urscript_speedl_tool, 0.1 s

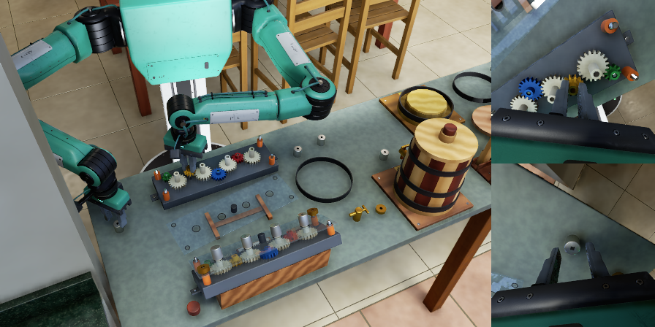R -361 1043 772, 0 100 0, -89 0 46, 39. L -171 1009 933, 0 100 0, -95 0 32, 14. Base. Camera 1092, 0 73 68, 100 1 0

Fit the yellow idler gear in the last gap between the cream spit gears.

speedl(in_tool([0.000, 0.000, 0.000, 0.00, 0.00, 0.00]), a=5) # right
rq_move(165) # right
speedl(in_tool([0.000, 0.000, 0.000, 0.00, 0.00, 0.00]), a=5) # left
rq_move(255) # left
set_base([0.000, 0.000, 0.00])
